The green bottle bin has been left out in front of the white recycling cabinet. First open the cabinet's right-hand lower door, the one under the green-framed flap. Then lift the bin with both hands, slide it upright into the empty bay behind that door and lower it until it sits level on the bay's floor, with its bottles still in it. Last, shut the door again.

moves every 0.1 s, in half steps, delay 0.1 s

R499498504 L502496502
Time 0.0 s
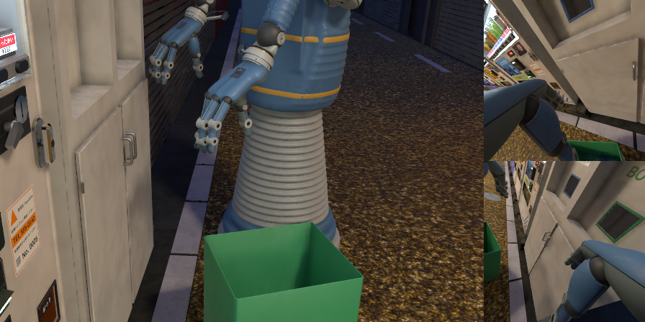C522 R448610742500600500427500431153t526483696i537667699m507668700r478668694e465438792 L495623600500600500573500569154t526517696i537333698m507332700r478331694e565465661

R500500502 L499498504
R500508502e497516493 L499506504e495524495
R502520502e499528496 L499520504e495536495
R501536504e499544496 L500534502e495550495
R501550504e497556493 L502548502e495564493
R499560504e492568488 L502558502e494572491
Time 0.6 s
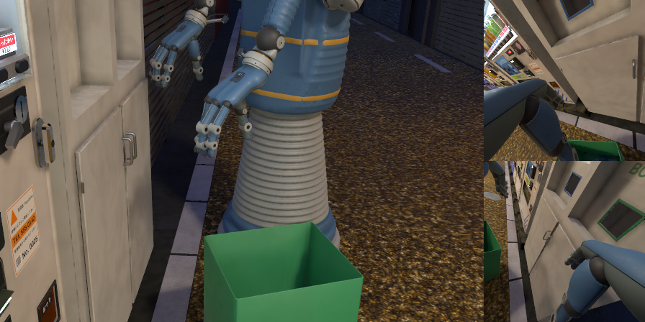C522 R448614742500600500427500431153t526483696i537667699m507668700r478668694e465441792 L495627600500600500573500569154t526517696i537333698m507332700r478331694e565468660

R500566502e488572486 L501564504e494576491
R500562502e490570490 L499562504e494574491
R502558502e493566493 L499556504e495572493
R501554504e497562495 L500552502e495568495
R501552504e501560496 L502548502e497566495
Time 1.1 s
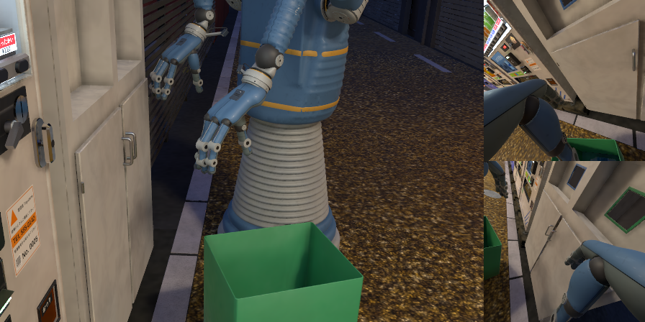C522 R448626741500600500427500431153t526483696i537667699m507668700r478668694e463454791 L495640600500600500573500569154t526517696i537333698m507332700r478331694e565480660

R499554504e499562496 L502552502e497568495
R500556502e499562496 L500554502e497570493
R500558502e497564493 L500556502e495572493
R502554502e499562496 L500554502e495570495
R502554502e499562496 L499552504e495568495
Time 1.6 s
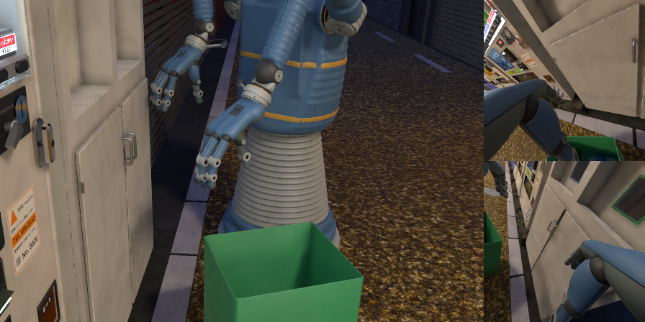C522 R448638742500600500427500431153t526483696i537667699m507668700r478668694e463465791 L495651600500600500573500569154t526517696i537333698m507332700r478331694e565491660

R502552502e499560496 L501552504e497568495
R499554504e499562496 L501552504e497568495
R499556504e499562496 L502554502e497570495
R500558502e497566495 L500556502e495572493
R500556502e499562496 L500554502e497570495
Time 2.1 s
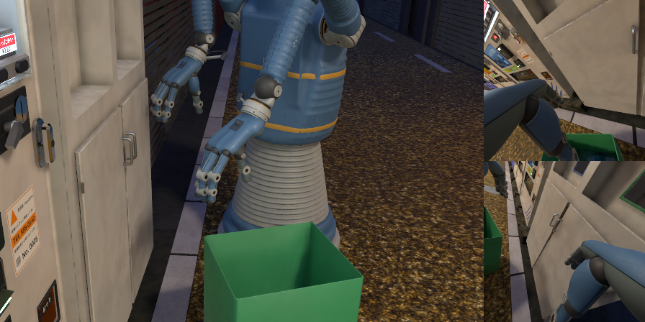C522 R448649742500600500427500431153t526483696i537667699m507668700r478668694e463476791 L495662600500600500573500569154t526517696i537333698m507332700r478331694e565502660

R500554502e499562496 L500552502e497568495
R500552502e501558496 L500550502e497566495
R502546502e504554501 L500544502e498562498
R502536502e508544503 L500534502e500552498
Re506530503 L500520502
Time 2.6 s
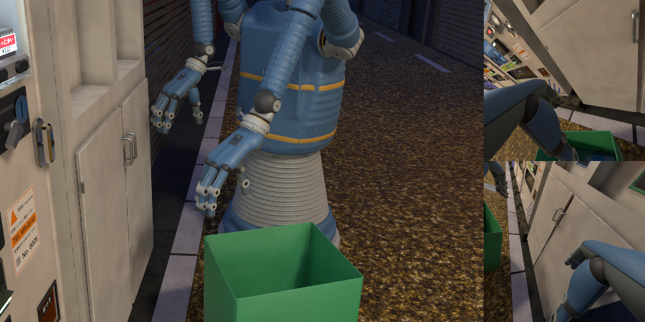C522 R448660742500600500427500431153t526483696i537667699m507668700r478668694e464487791 L495673600500600500573500569154t526517696i537333698m507332700r478331694e565514660

R499508504
hold
hold
hold
hold
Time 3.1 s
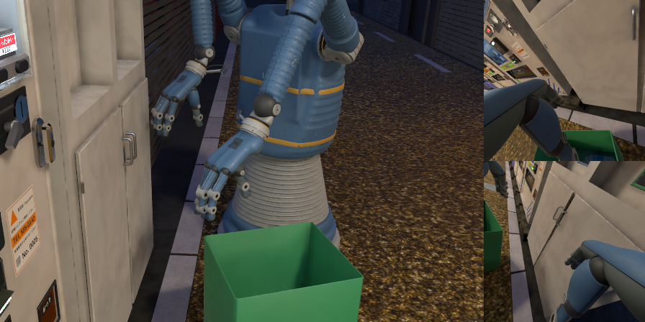C522 R448662742500600500428500431153t526483696i537667699m507668700r478668694e464490793 L495675600500600500573500569154t526517696i537333698m507332700r478331694e565517660

hold
R503490507500498498500t500505501i500496501m500495500r500495500 L499498508503500505500t500496501i500505501m500505500r500505500
R504482511503498494500t500511502i500489501m500488500r500488500 L496502511506498509500t500489502i500511501m500512500r500512500
R505470517506496491500t500511501i500488501m500488500r500488500 L493506517512498514500i500512501m500512500r500512500
R506462521508494487500t500513500i500488500m500488500r500488500 L492510521515498521500t500486500i500512500m500512500r500512500
R509452528509490483500t500511500i500489500m500488500r500488500 L487514528520496526500t500489500i500511500m500512500r500512500
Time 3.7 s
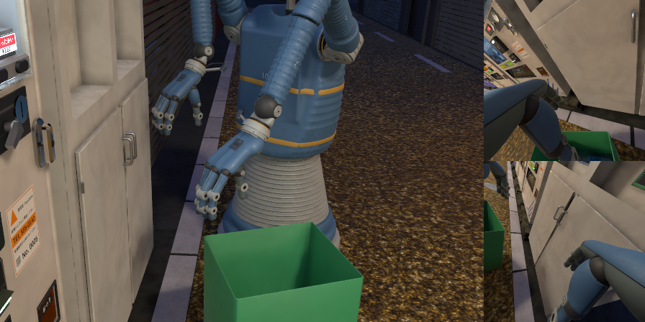C522 R449660743502600502428503430138t527493698i537656700m507657700r478658694e465488795 L494676601497600503572500569139t527508698i537344700m507343700r478342694e569518658

R512442533512488480500t500512500i500489500m500488500r500488500 L484516532525494533500t500490500i500511500m500512500r500512500
R517434540513486476500t500513500i500489500m500488500r500488500 L481518535528494538500t500489500i500511500m500512500r500512500
R518428546513484474500t500512500i500489500m500488500r500488500 L479518537527492540500t500489500i500511500m500512500r500512500
R524424547509482471500t500511500i500489500m500488500r500488500 L479516539527490540500t500490500i500511500m500512500r500512500
R526424545507480471500t500510500i500489500m500488500r500488500 L478516541527490541500t500491500i500511500m500512500r500512500
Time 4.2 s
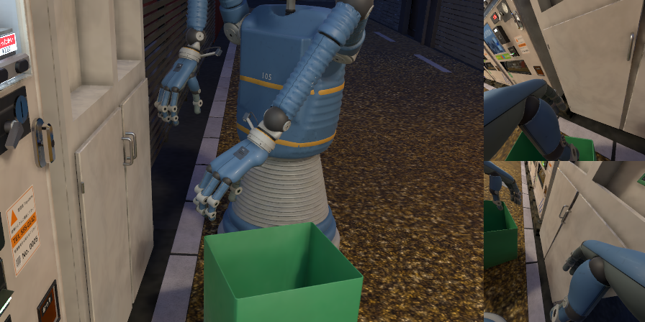C522 R452649749516598510436518426101t527512698i537639700m507639700r478639694e470478811 L489680608477596517570503572103t527490698i537362700m507361700r478361694e592533644

R529426540505478472500t500510500i500488500m500488500r500488500 L478514543529488542500t500491500i500512500m500512500r500512500
R531428532503476474500t500509500i500488500m500488500r500488500 L478514541529488542500t500491500i500512500m500512500r500512500
R534430516498474477500t500509500i500488500m500488500r500488500 L481510539527486541500t500491500i500512500m500512500r500512500
R534430504496474479500t500509500i500487500m500488500r500488500 L481508539525484539500t500490500i500513500m500512500r500512500e601662492
R533428484493472481500t500509500i500488500m500488500r500489500e486502534 L478506543523482539500t500490500i500513500m500512500r500512500e577646500
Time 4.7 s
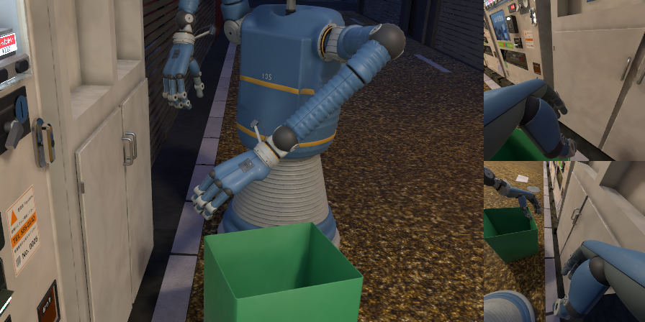C522 R458635757531594517452530418068t527526698i537620700m507620700r478620694e472472829 L483683617453582531563507577070t527477698i537380700m507380700r478380694e616560636

R535426466491472482500t500510500i500494500m500495500r500495500e479502535 L475504546525480539500t500490500i500512500m500512500r500511500e556632506
R532424449490472486500t500510500i500496500m500496500r500496500 L472502552525478541500t500489500i500506500m500505500r500505500e539616507
R528424436488474488500t500504499i500495499m500498499e475508512 L472498556523476541500t500488500i500504500m500504500r500504500e523606508
R523426431490476490500t500501500i500498500m500498500e478508496 L466488565521474538500t500498500i500502500e503590507
R522428425489478492500t500503499i500498499 L463480569520472536500t500491498i500507498m500505499e483574505
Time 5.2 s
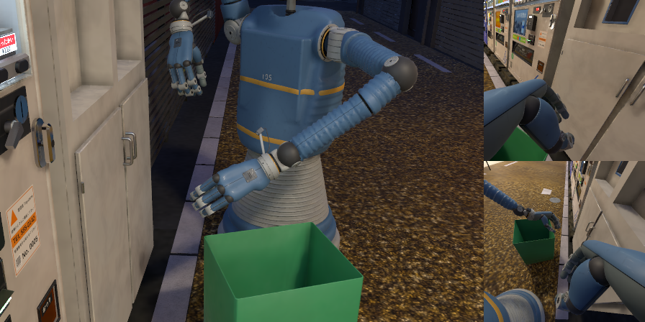C522 R465621750537591518472530409042t527540698i537608700m507609699r478609694e470471838 L476684625430563535551508586040t527460698i537395700m507394700r478393694e627582637

R518430422491480494500t501514497i500494498m500497499 L455466577518470534500t500498500i500501500m500501500
R517432420491480496500t499500500i500501500m499500500 L451452581515466529500t500487498i500505499m500502499
R515432417491482496500t500505499i500498500m500498499 L448430584511462520500t500501501i500496501m500499501
R515434417490482498500t499494502i500505502m500502501 L446412586508460512500t499500500i500497500m500499500
R513434417490482498500i500503501 L446398584504462501500
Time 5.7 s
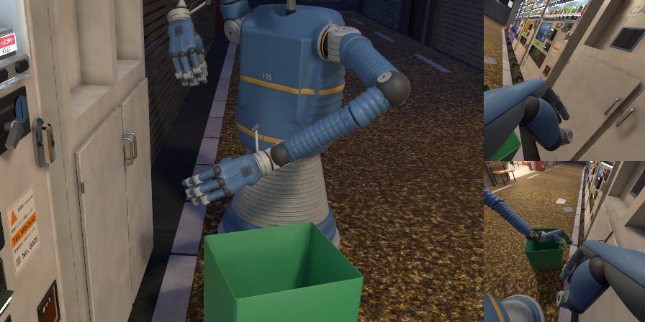C522 R469607735538591519487526404035t527544697i537605699m507607699r478608694e469471835 L467676638412542523529508596026t527451697i537400699m507397699r478395694e622592637

R511434417490482498500 L445390581503464492500t500501500e390474492
R511434415490484498500 L446384576502466486500e377460496
R511436415492484499500 L444382573503470482500e367450502
R509436416492486501500 L438382570504472480500e356438508
R509436416492484501500 L431384567504474478500e344432520
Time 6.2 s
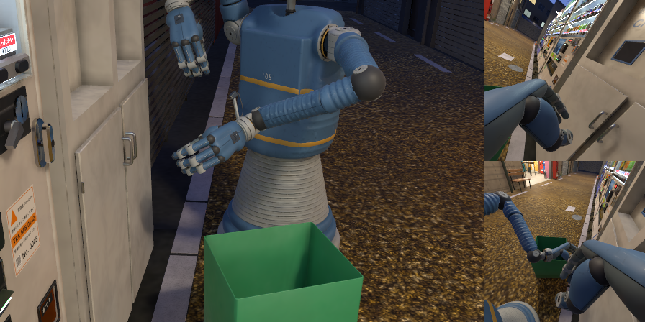C522 R471595718536591520500521402040t526542698i537608700m507608700r478608694e469473827 L457655651411545499502504600032t526454698i537396699m507396699r478395694e600587635

R508440422492486501500e487516459 L418398560504474476500e338434530
R507444428492486501500e490520443 L405414554506476477500e338442542
R505452440494490501500e493518450 L401446541506482481500e358462543
R514468448496490499500i501515504 L406476528506484479500
R518480458498492500500i501520505 L422496514
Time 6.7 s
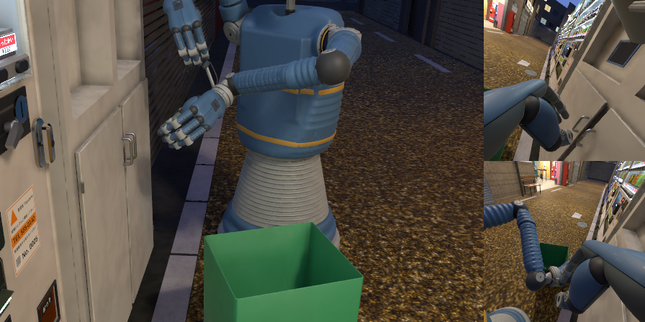C522 R471582703532593519509517402032t526542698i536592695m507607699r478608694e469476819 L441639660416553490489501599032t526454698i537396699m507396699r478395694e575577639

R504478468496494501500i500503500 L440510507
R499482482i500499500 L463512501
R501488492 L484508501
hold
hold
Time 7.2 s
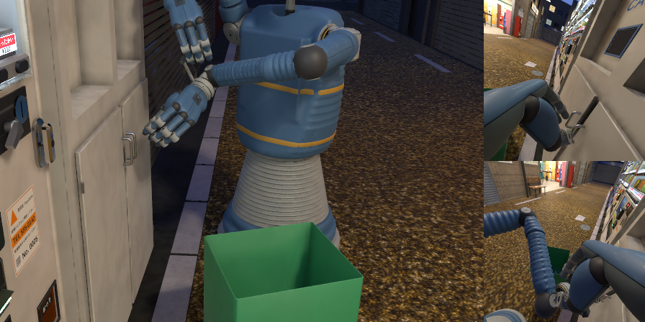C522 R473579696531593520514516402041t526541698i537609700m507608700r478608694e469477813 L430640661422561485482500598032t526454698i537396699m507396699r478395694e559575645

L502498502
hold
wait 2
R501496506 L500494502
L501494504
hold
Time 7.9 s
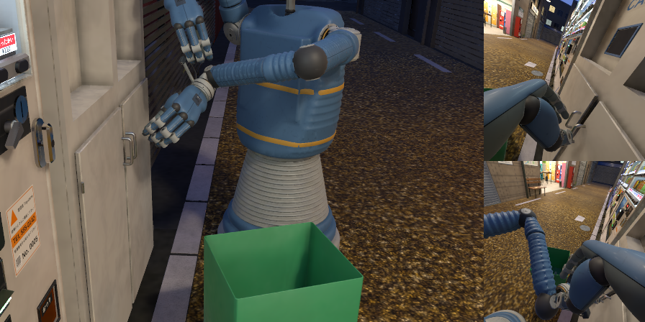C522 R474579696531593520514516402041t526541698i537608700m507608700r478608694e469477814 L430640661422561485482500598032t526454698i537396699m507396699r478395694e559575645

hold
L500496502
R500496502
hold
L498500502
L490506500
L478516498
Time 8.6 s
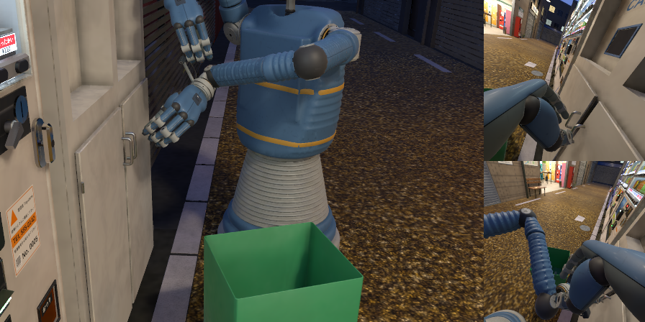C522 R474578696531593520514516402041t526541698i537608700m507608700r478608694e469477814 L430640661422561485482500598032t526454698i537396699m507396699r478395694e559575645

L464526496
L456532494
L456532496
L460526497
R501496504 L468522498e475526514
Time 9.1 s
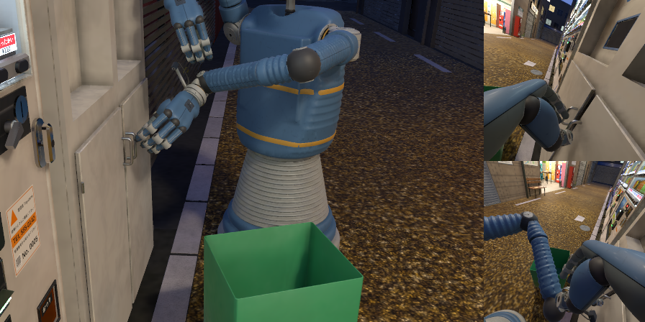C522 R473578696531593519514516402041t526541698i537608700m507608700r478608694e469477814 L423646660423562485482500598032t526454698i537396699m507396699r478395694e555577647

L472518499e477528514
L474518497e479522513
L478512498e484520511
Re491508484 L486506499e486510508
hold
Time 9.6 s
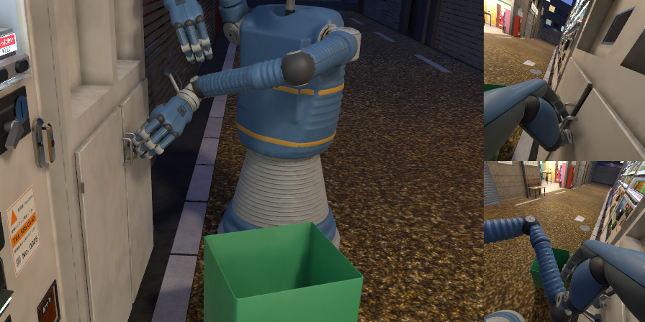C522 R473578697531593519514516402041t526541698i537608700m507608700r478608694e469477814 L417650659423562485482500598032t526454698i537396699m507396699r478395694e551581649

hold
Lt501496500i500504500m500504500r500505500
hold
L500498502500498500500i500504500m500504500r500505500
Lt501497500i500504500m500504500r500505500
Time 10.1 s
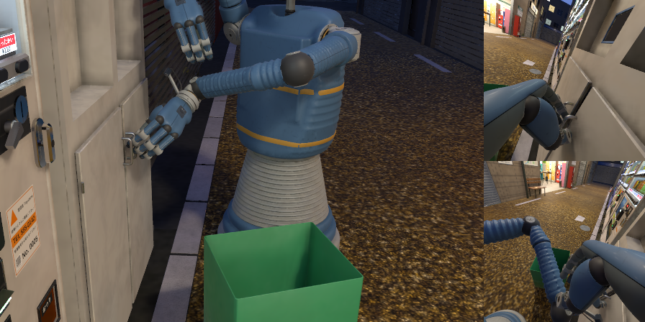C522 R474578696531593520514516402041t526541698i537608700m507608700r478608694e469477814 L417651659422561486482500598025t526451698i537400699m507400699r478400694e550581649

Lt501497500i500504500m500504500r500505500
L500496502t501497500i500504500m500504500r500505500
Lt500497500i500504500m500505500r500505500
Lt500497500i500504500m500504500r500505500
Lt500497500i500505500m500505500r500505500
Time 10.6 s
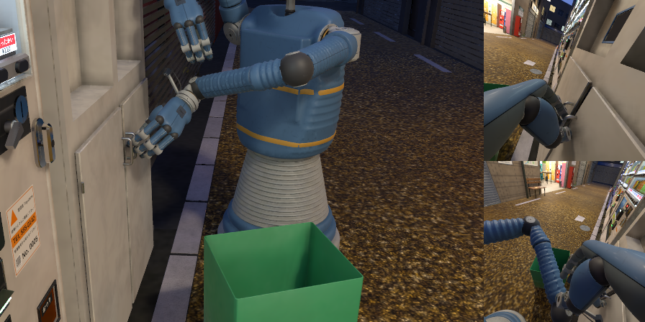C522 R473578697531593519514516402041t526541698i537608700m507608700r478608694e469477814 L417651659423561485481500598015t526447698i537405700m507406700r478407694e550581650

Lt500497500i500505500m500499500r500505500
Lt500497500i500505500r500505500
Lt500496500i500505500r500504500
Li500505500
Lt500496500i500504500
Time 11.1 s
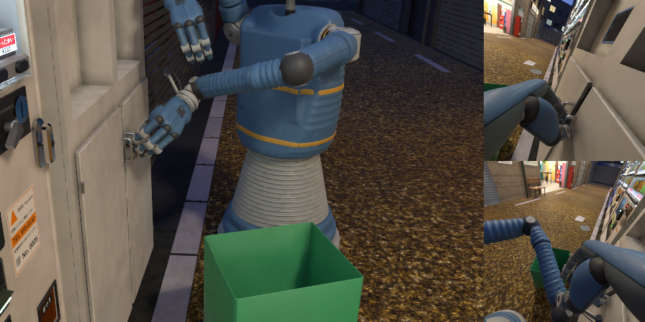C522 R474578697531593519514516402041t526541698i537608700m507608700r478608694e469477814 L417651659423561485481500598007t526442698i537412700m507405700r478414694e550581650

Lt500496501i500501500
hold
Lt500495500i500500499
Lt501493497i500507498m500502499r500501500
Lt501486494i500511496m500504498
Lt501484494i499513496m500506498
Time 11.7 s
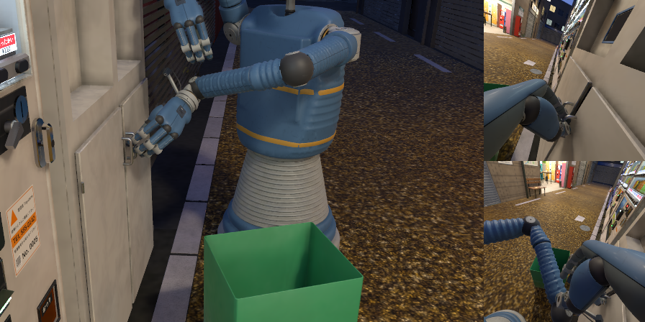C522 R473578697531593519514516402041t526541698i537608700m507608700r478608694e469477814 L417651659423561485481500598001t527437698i537414700m507405700r478415694e550581650

L506496503t502480493i499513495m500506498
L514496502t502477492i499515495m500506498
L528496505t503474490i499516494m500507497
L546496506t503471488i499518492m501508496
L563496509t503470487i499519491
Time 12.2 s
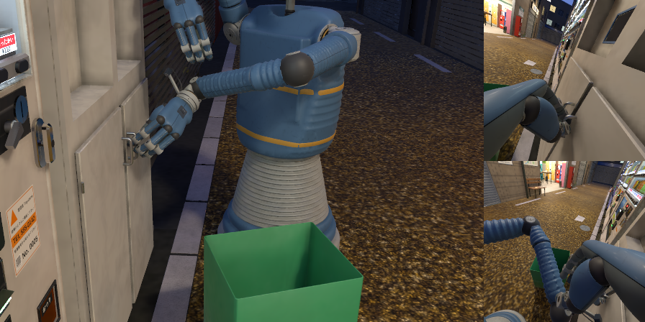C522 R473578697531593519514516402041t526541698i537608700m507608700r478608694e469477814 L418651659423561485481500598000t527436697i537416700m507407699r478416694e550581649

L579496512500498500500t503469487i499520492m501508497r500501500
L592496517e551506475
L608496524500498500500e558504472
L616496531e562508473
L621496540500500498500e560506474
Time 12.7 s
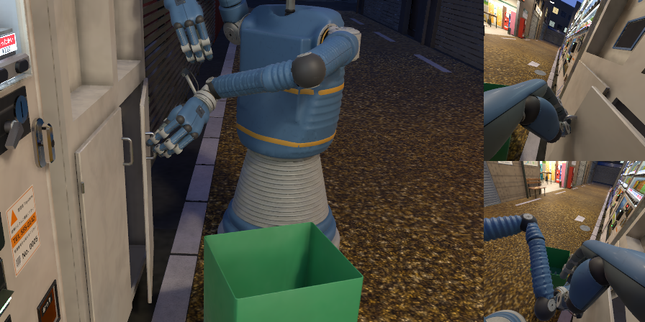C522 R474578696531593519514516402041t526541698i537608700m507608700r478608694e469477814 L436651661423561482478500598000t528436698i536416700m508408699r478417694e559581645

L622496546500500498500e555508477
R499498504500500500500 L620496554500500498500e546508482
R499498504 L615496560e539514487
L607496562500502498500t499467486
L595496560500502498500
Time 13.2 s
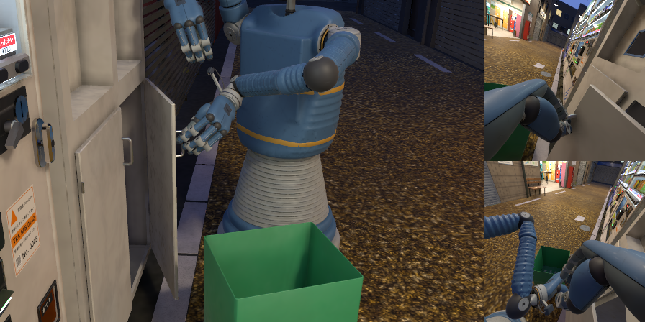C522 R474578696531593520514516402041t526541698i537608700m507608700r478608694e469477814 L459651670423561480475501597000t530437698i536415700m508410698r478417694e568583641

L579496557
L564496550500502500500
L549496543
L535496533t498480493i500513495m500503499
L518496524t499497499i500502499m500501500
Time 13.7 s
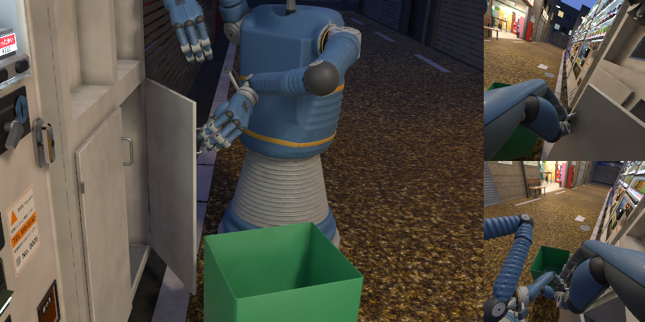C522 R473578696531593520514516402041t526541698i537608700m507608700r478608694e469477814 L474651679424561479474501596000t531437698i536415700m508410698r478417694e569586641

Lt500501500i500499500m500499500r500499500
Lt500502500i500497500m500497500r500497500
Lt500503500i500497500m500497500r500495500
Lt499507500i500493500m500494500r500491500
Lt498514500i500484500m500485500r501490499
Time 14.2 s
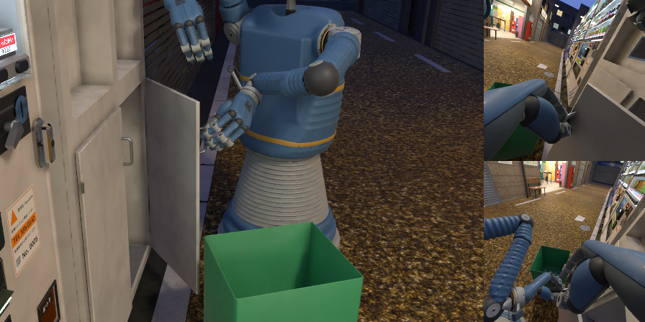C522 R473578697531593520514516402041t526541698i537608700m507608700r478608694e469477814 L476651681424562480475501597006t531440698i536411700m507406699r478413694e569587641

Lt497512500i501482500r500488499
L500496500500500500500i501483499r500489500
Lt498502500i501496499m500501501r499492501
Li500503500m500505501
Li500506500
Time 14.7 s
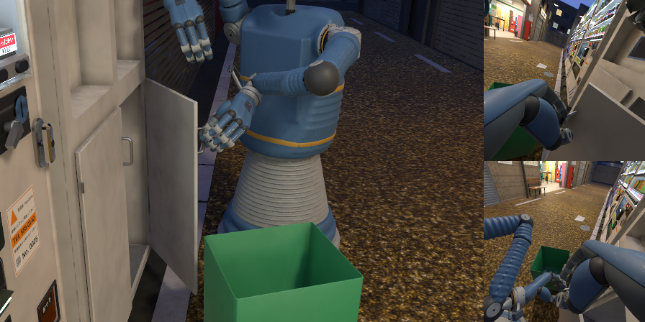C522 R473578696531593520514516402041t526541698i537608700m507608700r478608694e469477814 L476651681424562481476500597034t527453698i537392699m507393700r478397694e569587641

Li500504500
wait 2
L513506504498496500500t499507499i500494500m500494499r500493500
L528518505496492499500t499515499i500485500m500485499r500486500e472486509
L546538494494496501500t500514500m500486500r500486500e487482504
L555554477493502503500
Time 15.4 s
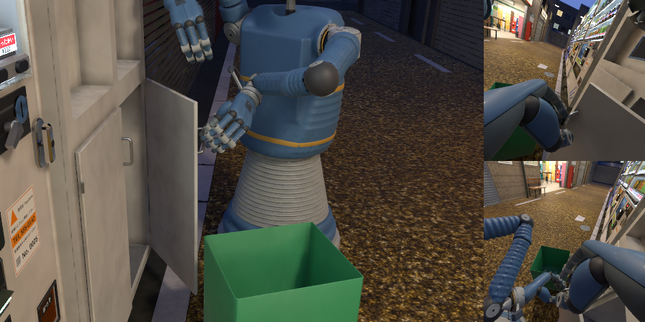C522 R474578696531593520514516402041t526541698i537608700m507608700r478608694e469477814 L477652681424562479474501597042t526459698i537391700m507391699r478390694e568587642

L557574453495516503500
L555584435497528504500t500501500
L540588426499536504500
L528586426501542504500
L509584430504544503500
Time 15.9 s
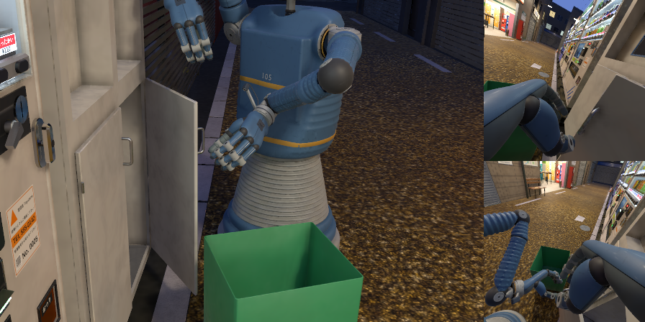C522 R474578696532593520514516402041t526541698i537608700m507608700r478608694e469477814 L486665672420558485485504599060t527468698i537382700m507382700r478381694e582583637

L493582438504544503500
L473582448504544503500
L454582463504542503500
L432572494504538501500e487518502
L420560526504530501500e444526504
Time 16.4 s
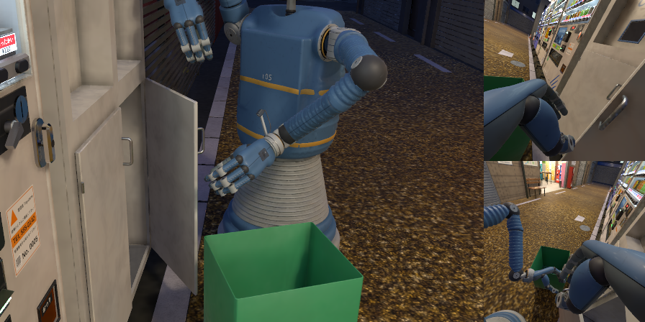C522 R473578696531593519514516402041t526541698i537608700m507608700r478608694e469477814 L484683662417554512516502599060t527468698i537382700m507382700r478381694e603580635

L419538565502520498500e411532510
L428518593500510498500e400534512
L462504611500508498500e419528512
R501496504 L499496616502510500500e453530510
L544498606504518503500
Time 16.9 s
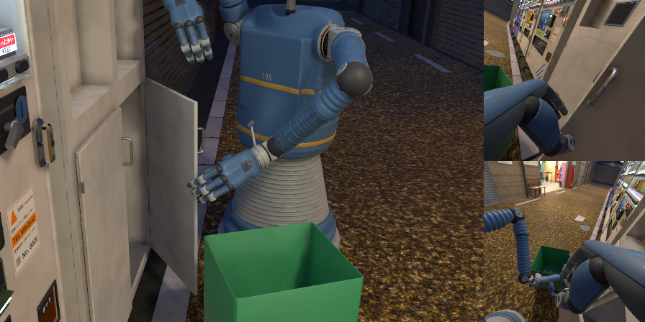C522 R473578696531593520514516402041t526541698i537608700m507608700r478608694e469477814 L470691673419553526531500595060t527468698i537382700m507382700r478381694e591586636

L574498597506524503500
L590498587507526505500
L593498592509530506500r501503500
L586500599511532506500m500502499
L580500606511532504500r501504500
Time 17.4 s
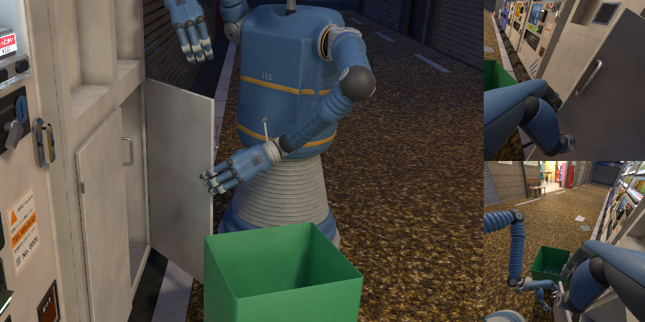C522 R474578696531593520514516402041t526541698i537608700m507608700r478608694e469477814 L483691692423552537542499591061t527468698i537382700m507381700r477378694e597588636

L577500603509532504500
L574498607509532504500r499500500e539512499
L566500607509534504500m500500501r500499500e528514501
R502498502 L560500608510534502500
L547500600510532502500
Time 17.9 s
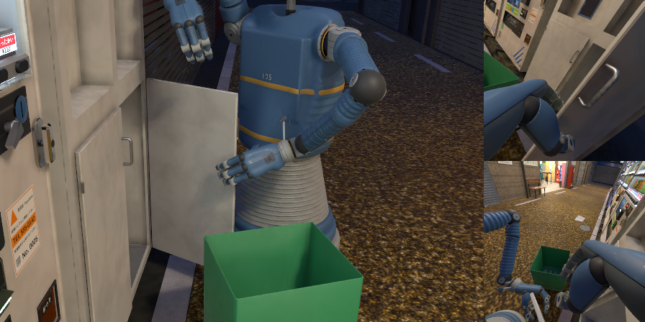C522 R474578697532593520514516402041t526541698i537608700m507608700r478608694e469477814 L498691714431547555560496580060t527468698i537382700m507382699r478382694e604591636

L537500588508528501500
L527500574508524501500
L521498565506522501500
L518498556506520501500
L515498553504518501500
